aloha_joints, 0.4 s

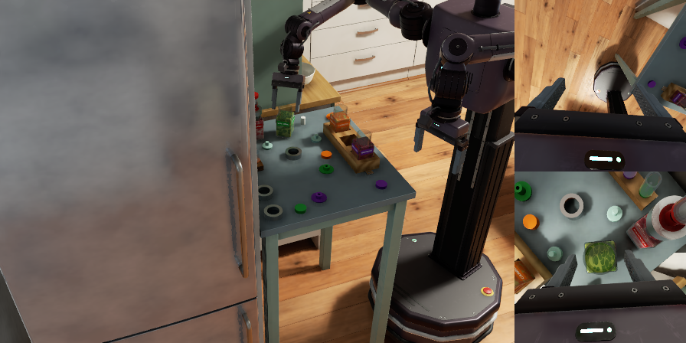R joints 73 103 -89 103 -53 16 -124, 401 -493 980, 35 26 -90, 59 -81 0, 76. L joints 144 33 -133 100 -75 41 145, 488 216 1195, 0 0 -100, 0 -100 0, 110. Torso joints 801. Base. Camera 1537 904 2058, -46 -65 -60, -80 60 -3
[2.509, 0.582, -2.321, 1.737, -1.317, 0.709, 2.522, 1.00, 1.277, 1.802, -1.549, 1.791, -0.926, 0.272, -2.159, 0.69, 0.801, 0.000, 0.000, 0.000]

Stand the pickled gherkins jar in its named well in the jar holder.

[2.510, 0.584, -2.322, 1.738, -1.318, 0.708, 2.522, 1.00, 1.226, 1.763, -1.614, 1.754, -0.816, 0.265, -2.174, 0.69, 0.801, 0.000, 0.000, 0.000]
